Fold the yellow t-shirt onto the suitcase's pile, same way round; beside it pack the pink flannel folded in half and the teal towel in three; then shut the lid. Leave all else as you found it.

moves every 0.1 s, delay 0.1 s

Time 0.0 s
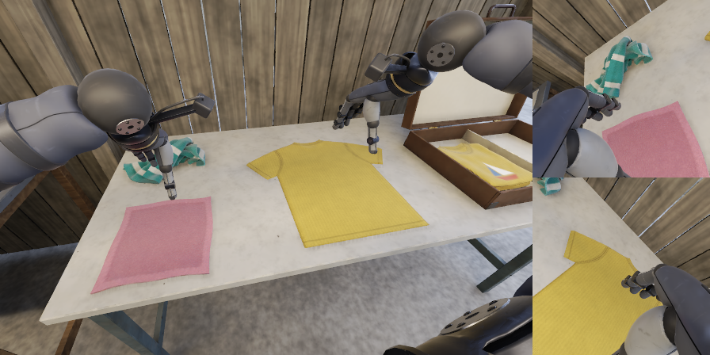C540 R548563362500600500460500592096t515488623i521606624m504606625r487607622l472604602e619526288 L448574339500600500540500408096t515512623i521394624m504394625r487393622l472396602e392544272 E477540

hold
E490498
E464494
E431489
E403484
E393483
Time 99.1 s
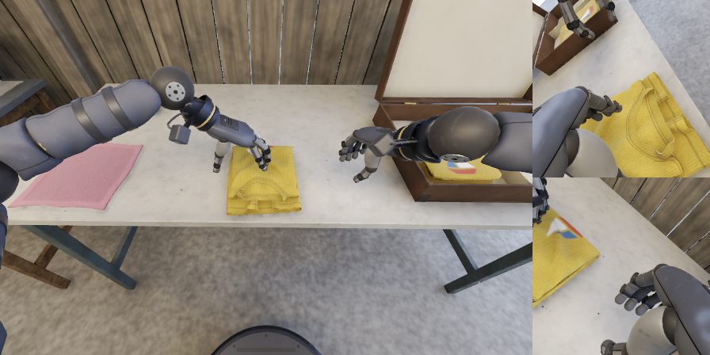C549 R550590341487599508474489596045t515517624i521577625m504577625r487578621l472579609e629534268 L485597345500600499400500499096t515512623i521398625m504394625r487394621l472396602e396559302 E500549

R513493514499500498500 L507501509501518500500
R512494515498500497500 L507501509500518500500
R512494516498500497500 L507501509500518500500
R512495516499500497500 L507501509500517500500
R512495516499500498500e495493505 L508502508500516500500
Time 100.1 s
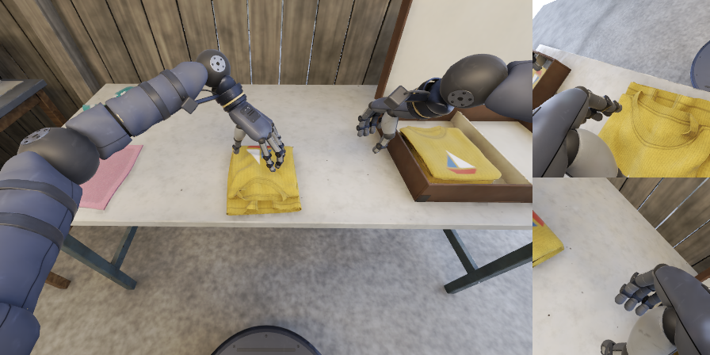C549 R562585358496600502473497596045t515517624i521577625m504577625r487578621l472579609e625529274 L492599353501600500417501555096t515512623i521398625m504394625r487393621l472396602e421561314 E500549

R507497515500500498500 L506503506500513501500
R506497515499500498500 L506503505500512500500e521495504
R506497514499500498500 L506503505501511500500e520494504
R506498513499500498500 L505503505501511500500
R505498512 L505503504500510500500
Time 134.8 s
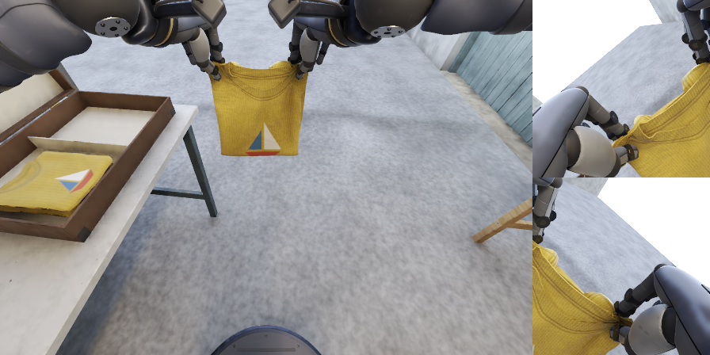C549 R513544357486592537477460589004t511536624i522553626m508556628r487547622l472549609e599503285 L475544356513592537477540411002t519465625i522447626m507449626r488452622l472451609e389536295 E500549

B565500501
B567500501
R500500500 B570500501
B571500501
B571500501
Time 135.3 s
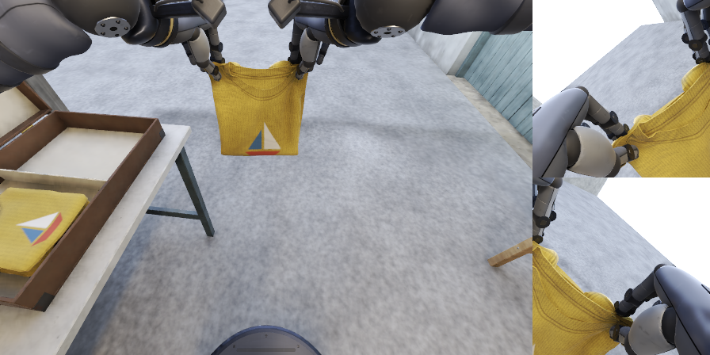C549 R513544357486592537477460589004t511536624i522553626m508556628r487547622l472549609e599503289 L475544356513592537477539411002t519465625i522447626m507449626r488452622l472451609e389536299 E500549

B570500501
R500499499500499500500 B569500500
B567500500
R500500500500500500500 B564500501
B560500501
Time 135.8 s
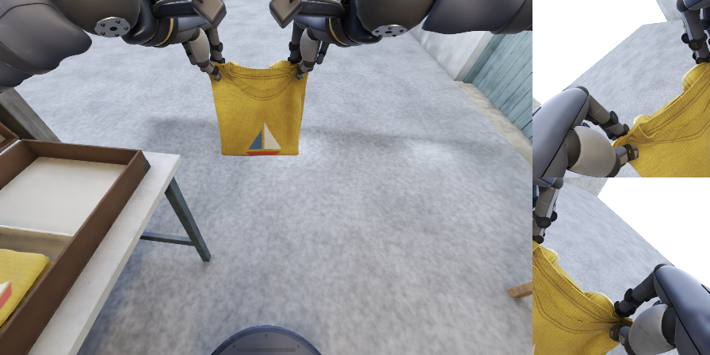C549 R513544357486592537476460589004t511536624i522553626m508556628r487547622l472549609e600503288 L475545356513592537477539411002t519465625i522447626m507449626r488452622l472451609e389536298 E500549

B555500501
B549500500
B543500500
B536500500
B529500500
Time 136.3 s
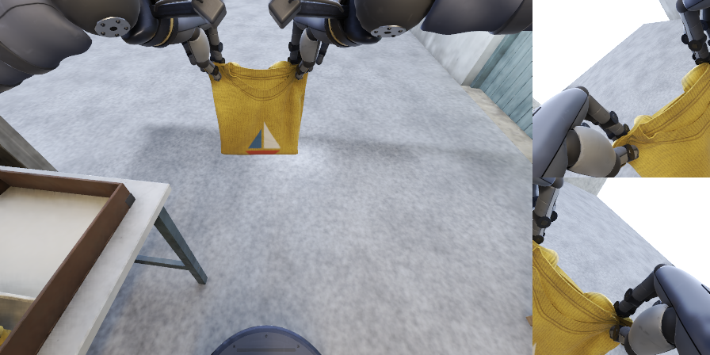C549 R513545357486592537476461589004t511536624i522553626m508556628r487547622l472549609e600503286 L475545356513592537477539411002t519465625i522447626m507449626r488452622l472451609e389536296 E500549

B522500500
B515500500
hold
B501500503
B500500509
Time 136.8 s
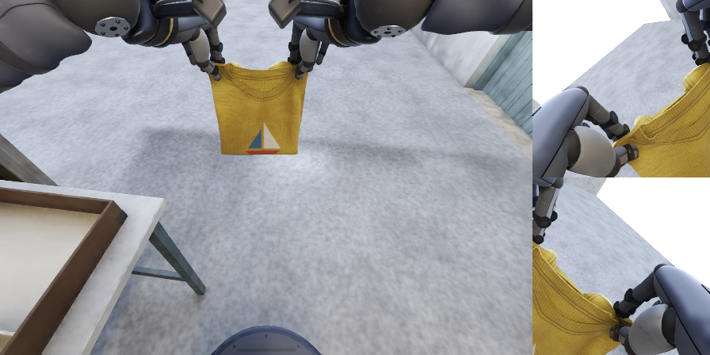C549 R513545357486592537476461589004t511536624i522553626m508556628r487547622l472549609e599503284 L475545356513592537477539411002t519465625i522447626m507449626r488452622l472451609e389536294 E500549

B500500516
B500500523
B500500530
B500500537
R499499499 L498499499 B500500543
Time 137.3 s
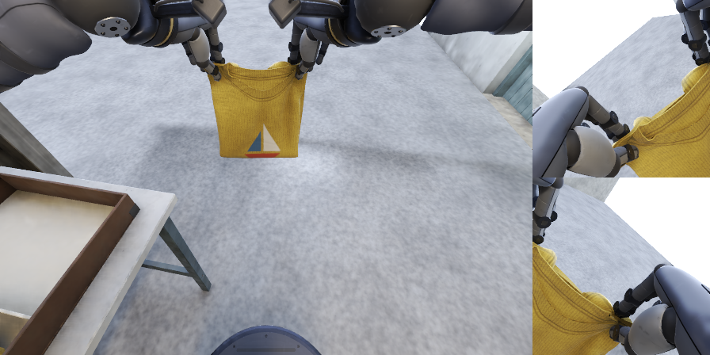C549 R513545357486592537476460589004t512536624i522553626m508556628r487547622l472549609e599503285 L475545356513592537477539411002t519465625i522447626m507448626r488452622l472451609e389536295 E500549

B500500548
R499500500 B500500554
B500500560
Re499497498 B500500565
B500500568
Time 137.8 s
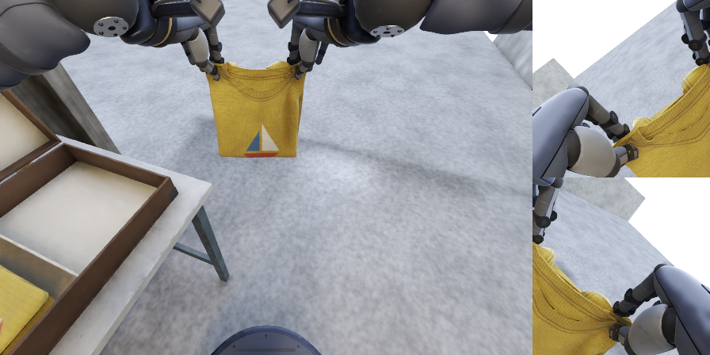C549 R512545357486592537476461589004t512536624i522553627m508556628r487547622l472549609e597502287 L475545356513592537477539411002t519465625i522447626m507448626r488452622l472451609e386536292 E500549

L499500499 B500500572
B500500576
R499499500 B500500579
L499499500500499500500 B500500581
B500500583
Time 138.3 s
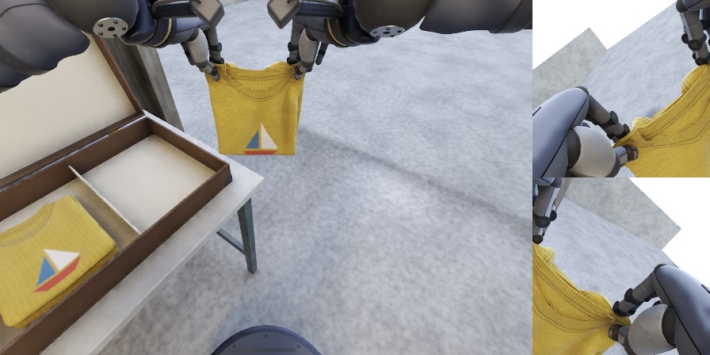C549 R512545357486592537476461589004t513536624i522553627m508556628r487547622l472549609e597502288 L475545356513592537477539411002t518465625i522447626m507448626r488452622l472451609e386536291 E500549

R500500499 B500500584
L500500499 B500500584
B500500584
B500500583
B500500582
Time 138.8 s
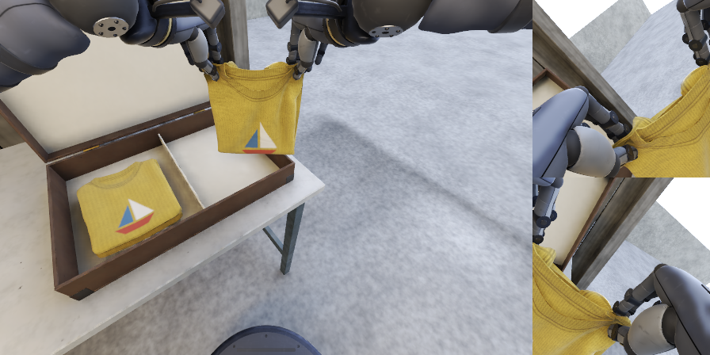C549 R512545357486592537476461589004t514536624i522553627m507555628r487547622l472549609e597502288 L474545356513592537478539411002t518465625i522447626m508448627r488452622l472451609e386536291 E500549

B500500579
B500500577
Rt506542477 B500500574
B500500570
Ri496472486 B500500565
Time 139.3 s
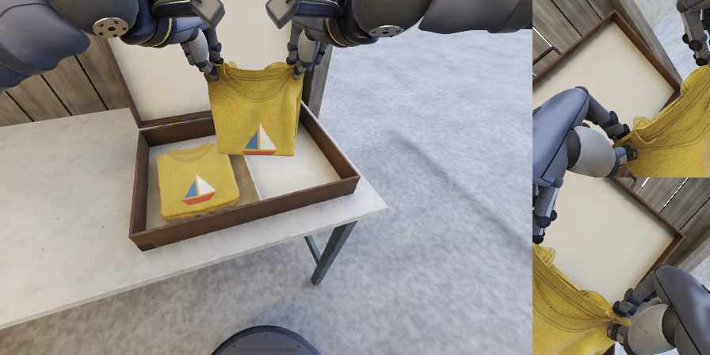C549 R512545357486592537476461589004t515536624i522553627m507555628r487547622l472549609e597502287 L474545356513592537478539411002t517465625i522447626m508448627r488452622l472451609e387536292 E500549

B500500561
L501499500 B500500556
B500500550
R502500500 L501500500 B500500544
B500500538
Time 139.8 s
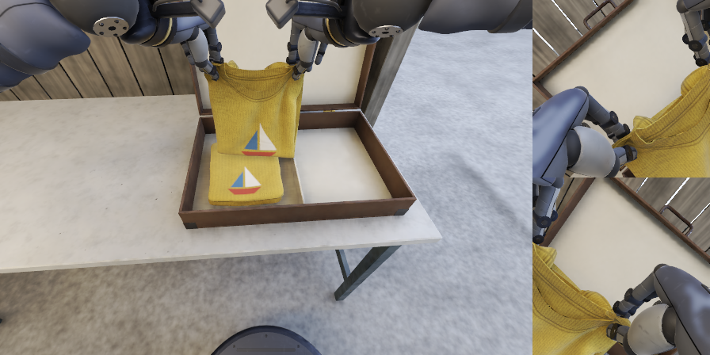C549 R512545357486592537476461589004t516536624i522554627m507555628r487547622l472549609e598502286 L475544356513592537478539411002t517465625i522447626m508448627r488452622l472451609e388536293 E500549

B500500532
B500500525
L501500500 B500500518
R502499499 L502499500 B500500510
hold
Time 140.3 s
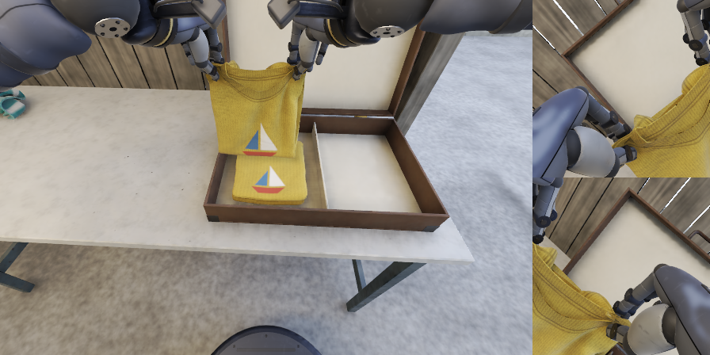C549 R513545357486592537476461589004t516536624i522554627m507554628r487547622l472549609e599502285 L475545356513592537478539411002t516465625i522448626m508448627r488452622l472451609e389536295 E500549

hold
R500500500
hold
L499500500500501500500
hold
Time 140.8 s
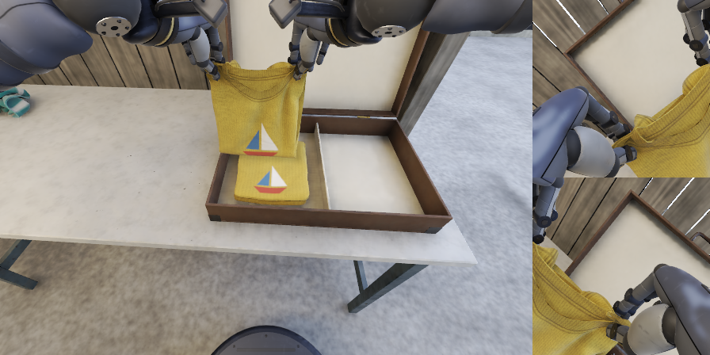C549 R513545357486592537476460589004t516536624i522554627m507554628r487547622l472549609e599502284 L475544356513592537478539411002t516465625i522448626m508448627r488452622l472451609e389536295 E500549

hold
hold
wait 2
R503500496 L503500496
R505500492 L505500492
R507499489500501500500 L507500490500501500500
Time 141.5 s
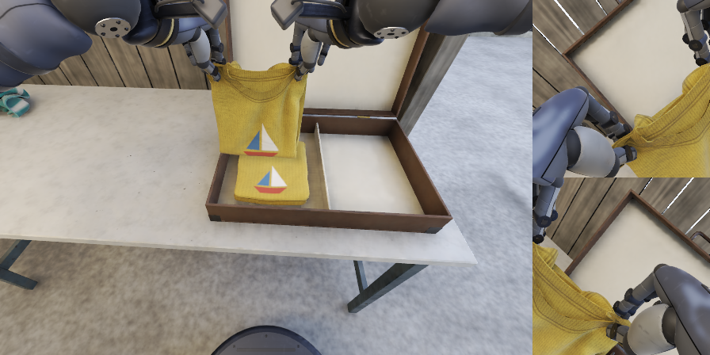C549 R514545356486592537476461589004t516536624i522554627m507554628r487547622l472549609e601502283 L476545355514592537477539411002t516465625i522448626m508448627r488452622l472451609e389536295 E500549

R507499488499501500500 L508500490
R507500488499501500500 L508500489499501500500
R507501488499501500500 L507500489499501500500
R508500487 L507501488499501500500
R507500486499501500500 L507502488499501500500
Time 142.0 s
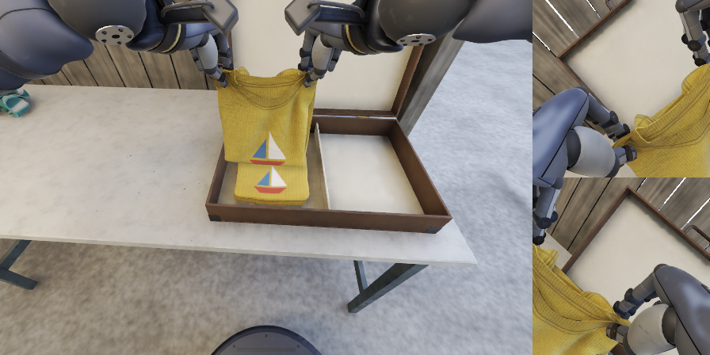C549 R518545348487592536478462590004t516536624i522554627m507554628r487547622l472549609e605503279 L481545348514592535475538411002t516465625i522448626m508448627r488452622l472451609e391535296 E500549

R506500486 L506502488499501500500
R505500487499501499500e504497491 L506503488499501500500
R505500487499501499500e503496491 L504503488499501500500
R504500487499501500500 L503503488499502500500
R502501488499501500500 L501504488
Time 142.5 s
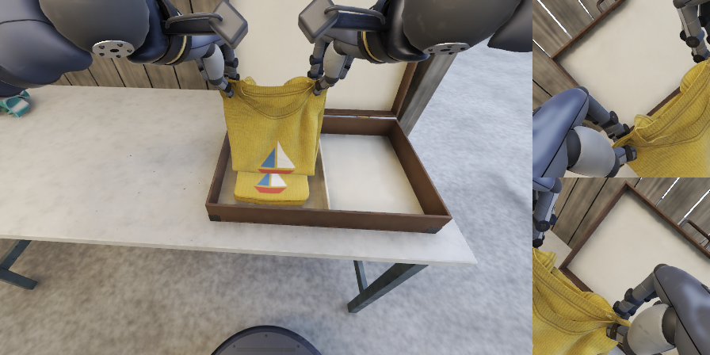C549 R521545342488593535480463591003t516536624i522553627m507554628r487547622l472549609e608502275 L483546342515593534473537411002t516465625i522448626m508448627r488452622l472451609e391534296 E500549

R500502488499501500500 L500506488499500500500
R499505487498501500500 L499507488498500500500
R499508487498500500500 L499509489
R499511489 L499511490499500501500
R500513491499500500500 L500512491498500501500
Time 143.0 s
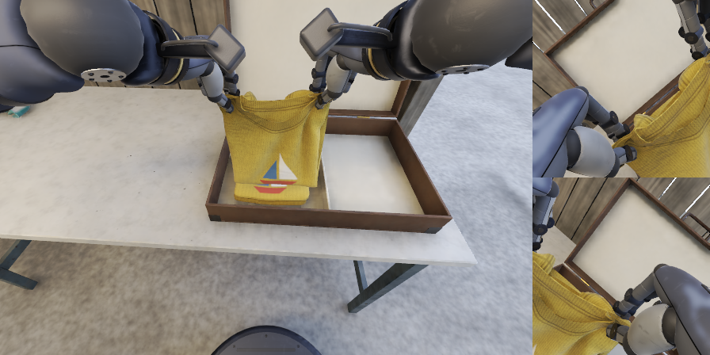C549 R521548335488594533481465592003t516535624i522553627m507554628r487547622l472549609e609502274 L483551336515594532473535410002t516465625i522448626m508448627r488452622l472451609e390536296 E500549

R500513494498500500500 L500512495
R500512496e500501501 L500511498e497502498
R500511498e499501501 L500511499
R500511499e499502503 L500510499
R500510500e500502504 L500510500
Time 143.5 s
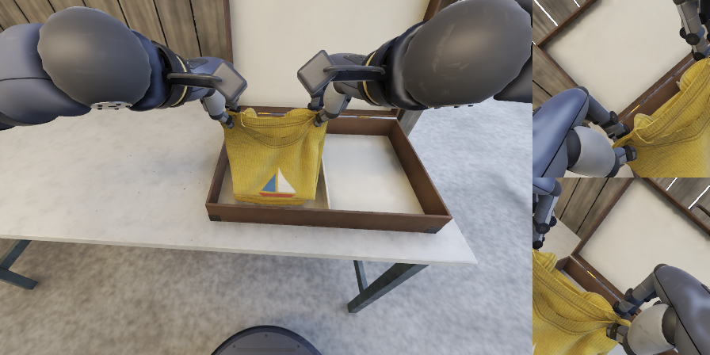C549 R521556333488594532481467592003t516535624i522553627m507554628r487547622l472549609e609503275 L483558334515594531473534410002t516465625i522448626m508448627r488452622l472451609e389537296 E500549

R500509501 L500508501
L500505500
R500502499
R500500499
hold
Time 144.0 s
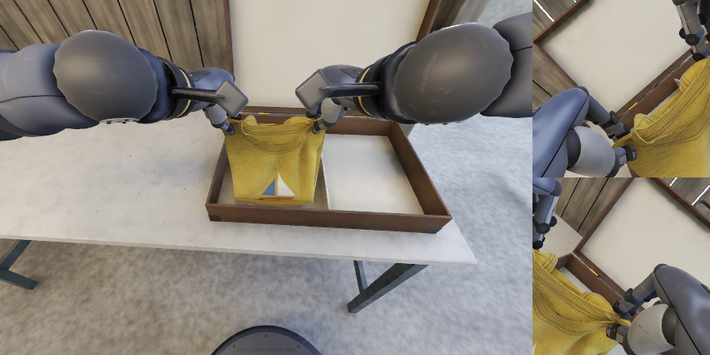C549 R520558333488594532481467592003t516535624i522553627m507554628r487547622l472549609e609504277 L483560334515594530473534410002t516465625i522448626m508448627r488452622l472451609e389539296 E500549

hold
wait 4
R500504505 L499504504
R499508509 L499508509
R499511512 L498510513
R499512513 L498510514
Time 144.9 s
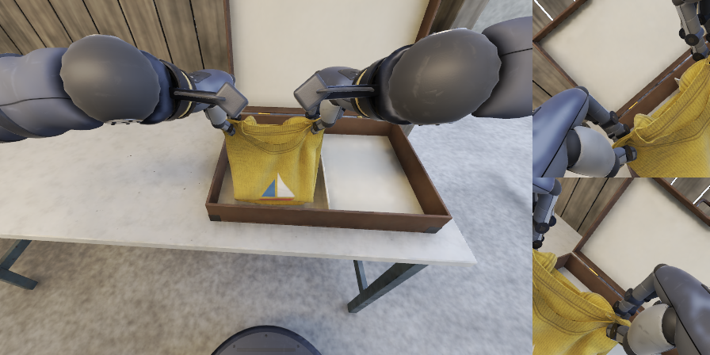C549 R520561336488594531481467592003t516535624i522553627m507554628r487547622l472549609e608506279 L483562338515594530472533410002t516465625i522448626m508448627r488452622l472451609e389541296 E500549

R500512513 L499511513
R500512514 L500512514
R500513516 L500513516499500500500
R501514517499500500500e496506509 L500513517
R501515518e496506509 L501514518499500500500
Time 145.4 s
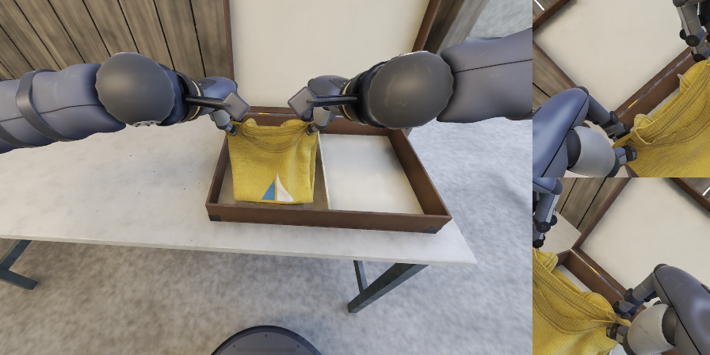C549 R520567344488594531481467592003t516535624i522553627m507554628r487547622l472549609e606509285 L482568345515594529472532410002t516465625i522448626m508448627r488452622l472451609e389546297 E500549

R501514518499500500500e496507510 L501514518499500500500
R501515519499500501500e497509511 L501514518499500500500
R501515520499500501500 L501515519499500500500
R501516520499500500500 L501516519499500500500
R501517520498500500500 L501517519498500500500
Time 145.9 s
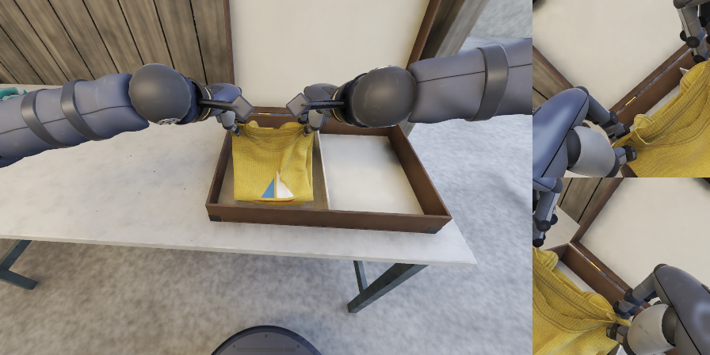C549 R520575354487595529481469593003t516535624i522553627m507554628r487547622l472549609e604514291 L483576355515595527472530409002t516465625i522448626m508448627r488452622l472451609e391550299 E500549

R501517519 L500517519
R502517518499500500500 L501517518499500500500
R501518518499500500500e494508510 L501517517499500500500
R501518518499500500500e493508510 L500517517499500500500
R501518517499500500500e494509509 L500517517499500500500
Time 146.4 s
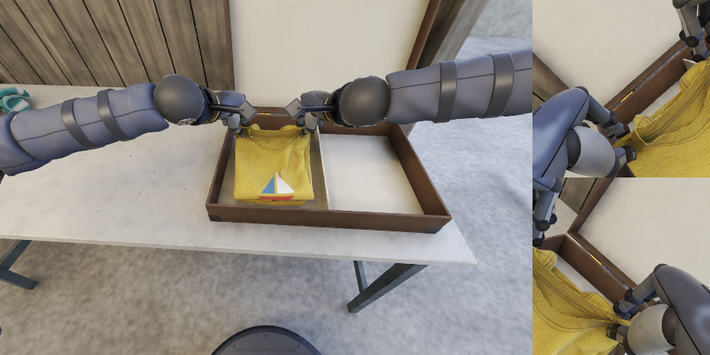C549 R521586365488596526480472594003t516535624i522553627m507554628r487547622l472549609e601520297 L483587366515596524472527408002t516465625i522448626m508448627r488452622l472451609e394555301 E500549

R501517517498500500500 L501517517499500500500e506505504
R501516516 L501516516498500500500e506504504
R501516516499500500500 L501515515e506504504
R501516515499500500500 L501515514499500500500
R501514513498500500500 L500514513499500500500
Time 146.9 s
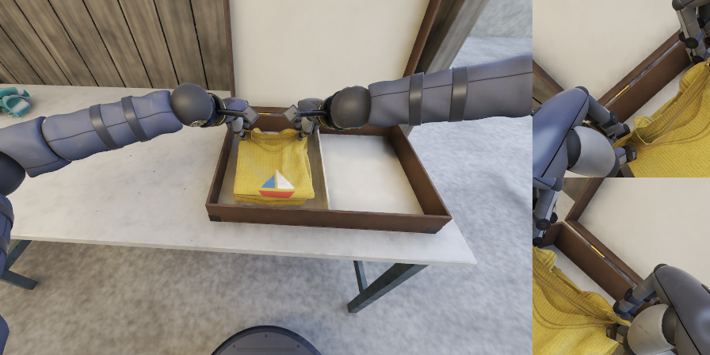C549 R521594373488597523480475595003t516535624i522553627m507554628r487547622l472549609e597524301 L484595374515597522471525407002t516465625i522448626m508448627r488452622l472451609e398557304 E500549

R501514511 L500514511498500500500
R501514510498500501500 L500514509498500500500
R500513508497500501500 L500513508498500500500
R500511506 L500512506498500500500
R500507503499500500500 L500507503
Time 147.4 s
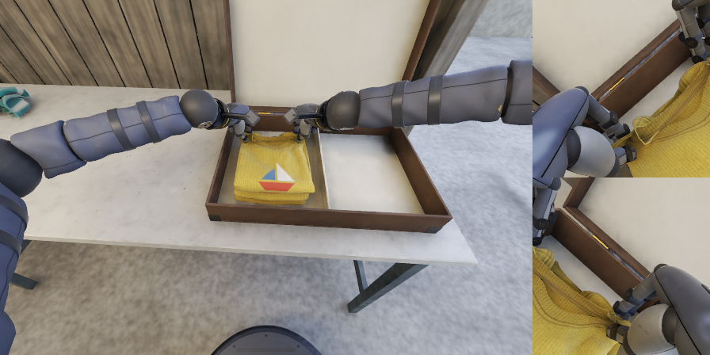C549 R521602379487597519480479596003t516535624i522553627m507554628r487547622l472549609e594529305 L484602379515597518471522407002t516465625i522448626m508448627r488452622l472451609e401561305 E500549

R501503501e501504501 L500503501499500500500
Re502503500
hold
hold
hold
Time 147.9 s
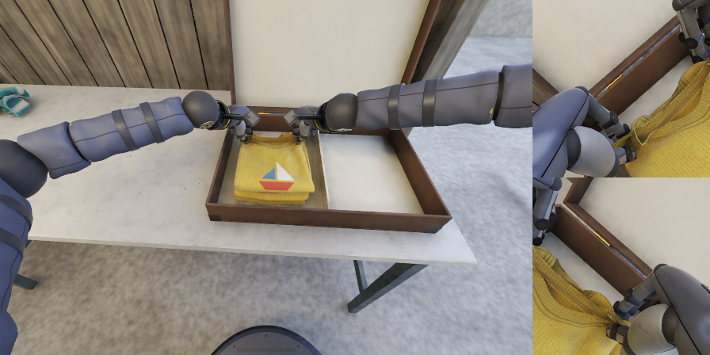C549 R522603379487597518480479596003t516535624i522553627m507554628r487547622l472549609e595530305 L484603380515597517471520406002t516465625i522448626m508448627r488452622l472451609e401561305 E500549

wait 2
R500501501t505542478 Lt505457477
R500501504499500500500t504536482i497478489m498486492r500503500l499503501 L500501504499500500500t504463482i497522489m497512493r500497500l499497500
R500501507t501515494i499498498m498500497r500511501l498513502 L500501507t501484493i499502498m496497497r499489501l498489501
R500501509498500500500t499491500i499514500m498513499r499522502l500524501 L500501509499500500500t499509499i499485500m498486499r499479502l499477501
R500500510t499483501i499518500m498515499r500522501e497504503 L500501510498500500500t499517500i500481500m500483499r500479500l501476500
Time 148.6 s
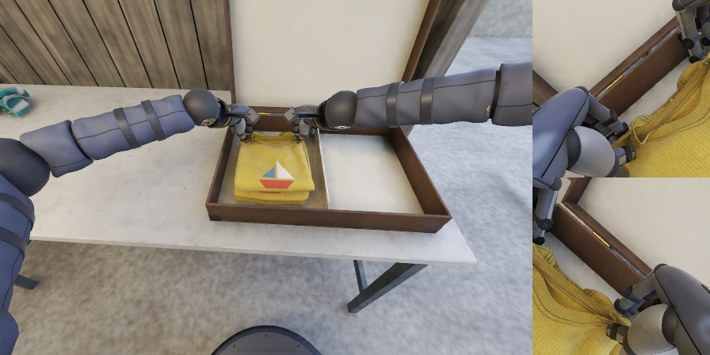C549 R522603382487598516480482596013t516534624i521561627m506562627r487562623l471566611e593529306 L484603382515598515471519406012t516466623i521440626m504439625r487438623l470435611e402561306 E500549

R500499509499499500500t499480500i499520498m497515497r501514499e499507503 L501500509498500500500t499520500i499480498m501483499l502484499
R501500508498499500500t499483499i500512498m498511498r501508498l501507499e499507503 L501499508t499517500i500488499m500488500r501492498l502493499
R501500508498500500500t499488499i500504499m499506500r500505499 L501499508499500500500t499512499i500496499m500495500r500495499
R500500508i500499500m500502501 L500500508498500500500
R500500508499500500500 L500500508498500500500t500504500l500499500
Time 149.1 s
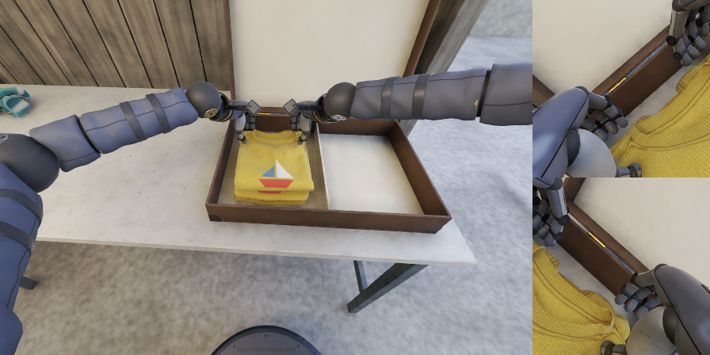C549 R522603386487598513480484597048t515513624i521575625m504575625r487575622l472576609e592532307 L484604387515598511471515406047t515487623i521425625m504425625r487425622l473424609e406560308 E500549

R501500508498500500500t499499500 L500500508t500501501i500501500
R501500508498500500500t499502500 L501500509499500500500t500499501
R500500509t499504501 L501500509498500501500t499496501
R500500509499500500500t499505501 L500499509t499494500
R501500508498499500500t500506501 L500500509499500500500t499494500
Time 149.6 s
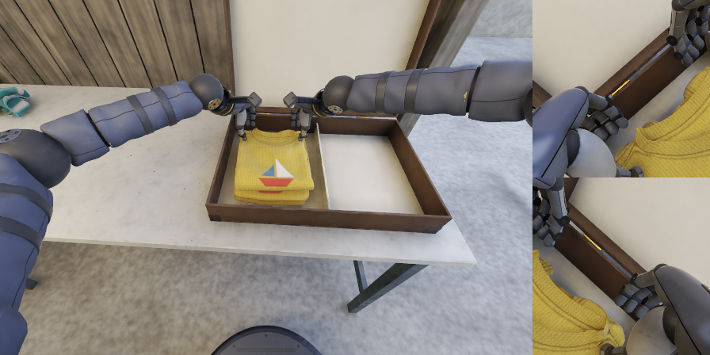C549 R522603391487599510480488597045t515514624i521575625m504575625r487575622l472576609e589533309 L484603391514599509471512405045t515485624i521426625m504425625r487425622l472423609e410559310 E500549

R500500508498499500500t500506500 L501500508498500500500t500494500
R500499508t500505500 L501499508498500500500t500495500
R501493505499500500500t500505500 L501492505
R501486502e499492498 L500486501
R500480500501501500500t500502500e500488496 L499481499501500500500t501500500e498488500
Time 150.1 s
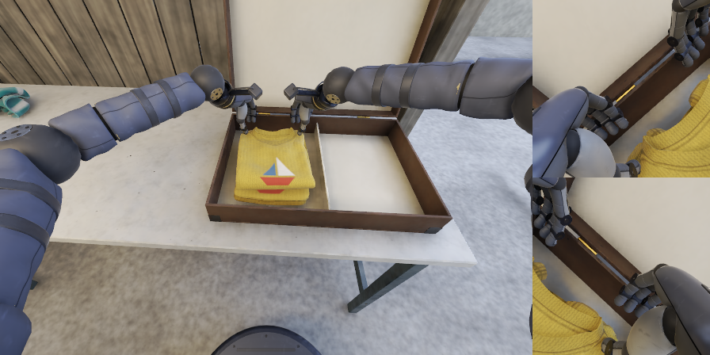C549 R522599393487599507479490597039t515521625i521575625m504575625r487575622l472576609e587532309 L485599393514599506471510405039t515480624i521426625m504425625r487425622l472423609e412558311 E500549

R500479498t500499500e501488496 L499479498t500501500
R502478495502500499500 L498478497502500501500
R504477493503500499500 L498478494503500501500
R505478488503500498500 L496478489503500501500
R506478484502500498500 L494478486503500501500
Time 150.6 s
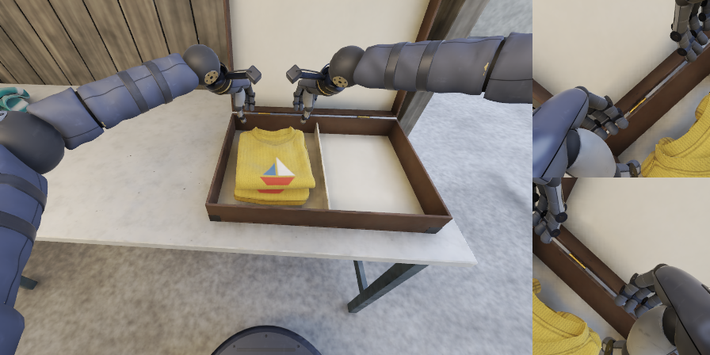C549 R524587389489599512479486597040t515520625i521575625m504575625r487575622l472576609e590525305 L483587390513599511471514405040t515481624i521426625m504425625r487425622l472423609e409551310 E500549

R508479481502500499500 L492479483503500501500
R509481479503500499500e515484484 L491481481502500502500
R510484478503500498500 L491482480502500502500
R510486477 L491485480502499501500
R510489478501501499500 L490488481502500501500
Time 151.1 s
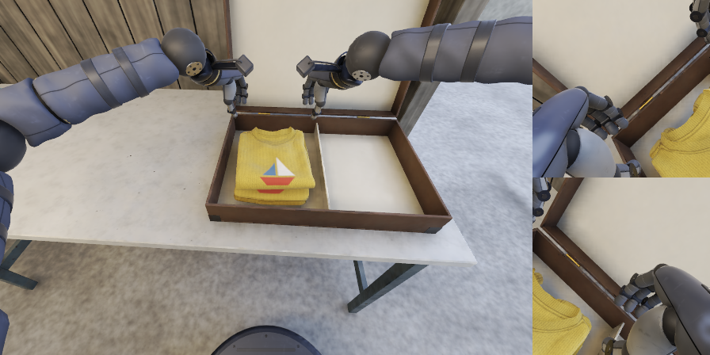C549 R529578379491598516479482596040t515520625i521575625m504575625r487575622l472576609e599518297 L479578381510598516471518406040t515481624i521426625m504425625r487425622l472423609e400547305 E500549

R508491482501500499500 L492491483502500501500
R505495489501500499500 L495495490
hold
hold
hold
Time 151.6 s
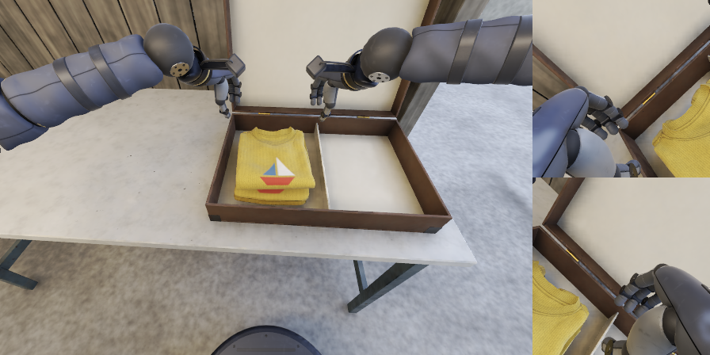C549 R531576374492598518479481596040t515520625i521575625m504575625r487575622l472576609e603517293 L476576376509598517471519406040t515481624i521426625m504425625r487425622l472423609e397546303 E500549

hold
hold
R498500492499501500500 L499499490499499500500
R497500483498501500500 L497500481498499500500e492496494
R496499476498502500500 L495499475498498501500e490493492
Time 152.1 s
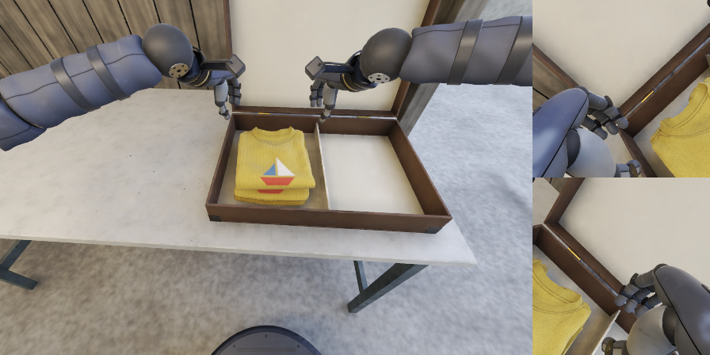C549 R531576370492598517480482596040t515520625i521575625m504575625r487575622l472576609e604516292 L476576372509598516472518406040t515481624i521426625m504425625r487425622l472423609e395545301 E500549

R495499473497503499500 L495499471497498501500
R494500472497502499500e500490493 L495500469497497501500
R493500472497502499500 L494500469497497501500
R494500472497503499500 L494500469497498501500
R495500472497503500500 L495500470497498501500
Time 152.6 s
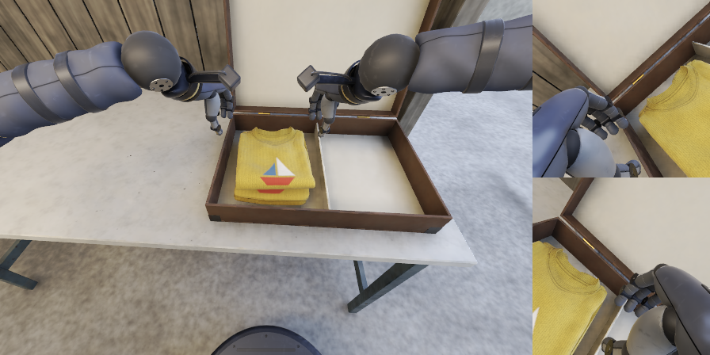C549 R528576355495599512485487598040t515520625i521575625m504575625r487575622l472576609e605512288 L473576356507599512476513404040t515481624i521426625m504425625r487425622l472423609e389544296 E500549

R495500476497502500500 L496500474497498501500
R496500481497501499500 L496500479497498501500
R498500489 L498500488
hold
hold
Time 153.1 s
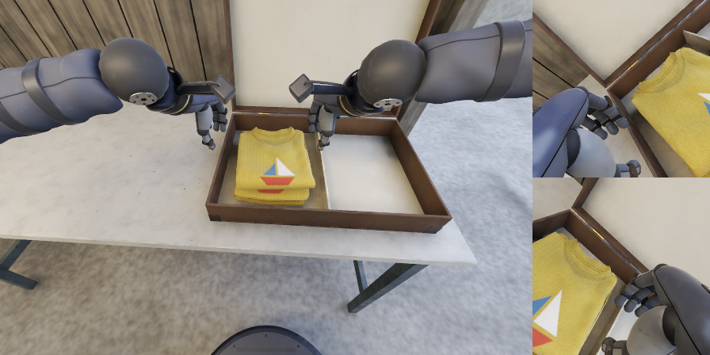C549 R527576346495599509487491599040t515520625i521575625m504575625r487575622l472576609e605510287 L471576347505599509479510403040t515481624i521426625m504425625r487425622l472423609e387543294 E500549

R500500501
L500500500
hold
R499500500
Re498496499
hold
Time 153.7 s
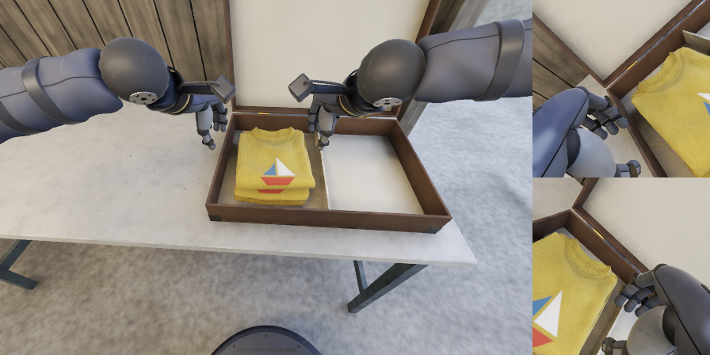C549 R526576347495600509487491599040t515520625i521575625m504575625r487575622l472576609e604510287 L471576347505599509478509403040t515481624i521426625m504425625r487425622l472423609e386543294 E500549

hold
hold
B500500504
B500500509
B500500517
B500500523
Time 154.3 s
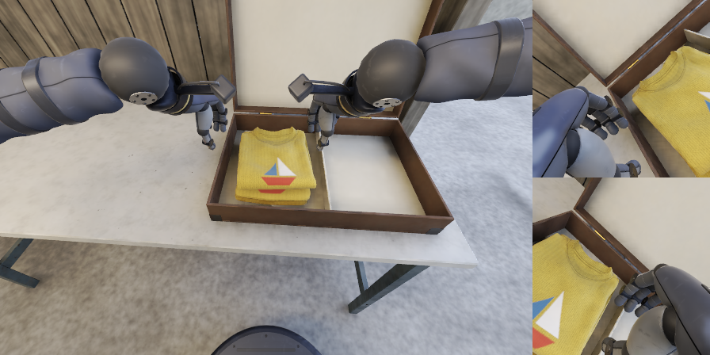C549 R526576347495600509487491599040t515520625i521575625m504575625r487575622l472576609e603509288 L471576347505599508478509403040t515481624i521426625m504425625r487425622l472423609e386543293 E500549

R499500500 L499500500 B500500530
R499500500 B500500536
L499500500 B500500542
R499499500 B500500548
B500500553
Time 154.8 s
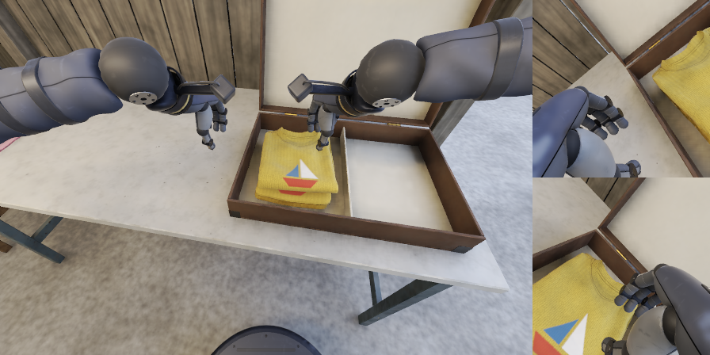C549 R526576347495600509487491599040t515520625i521575625m504575625r487575622l472576609e602509289 L471576347505599509478509403040t515481624i521426625m504425625r487425622l472423609e385543292 E500549

R499500500 L499500499 B500500558
B500500562
B500500567
B500500571
B500500575
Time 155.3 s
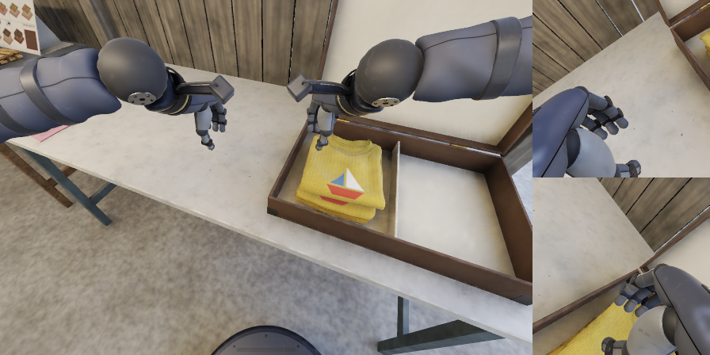C549 R526576347495600509487491599040t515520625i521575625m504575625r487575622l472576609e602509290 L471576346505599508478509403040t515481624i521426625m504425625r487425622l472423609e384543291 E500549

B500500577
B500500580
B500500582
R499500500 B500500583
B500500584
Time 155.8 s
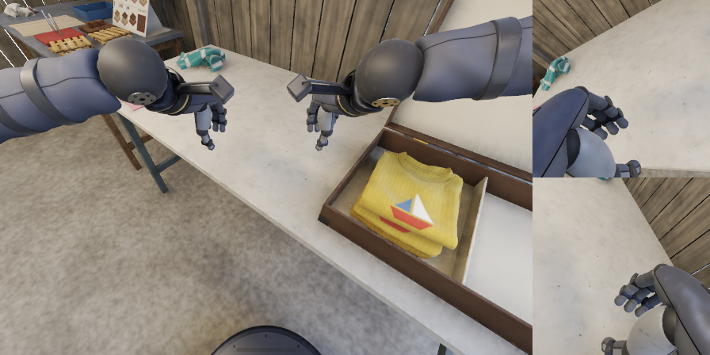C549 R526576347495600509487491599040t515520625i521575625m504575625r487575622l472576609e601509290 L471576346505599508478509403040t515481624i521426625m504425625r487425622l472423609e384543290 E500549

B500500585
B500500585
B500500584
B500500582
B500500580
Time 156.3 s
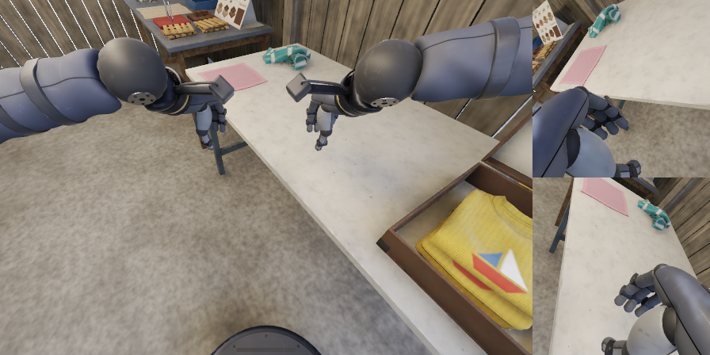C549 R526576347495600509487491599040t515520625i521575625m504575625r487575622l472576609e601509290 L471576346506599508478509403040t515481624i521426625m504425625r487425622l472423609e384543290 E500549

B500500578
B500500576
B500500572
B500500568
R501499499 B500500564
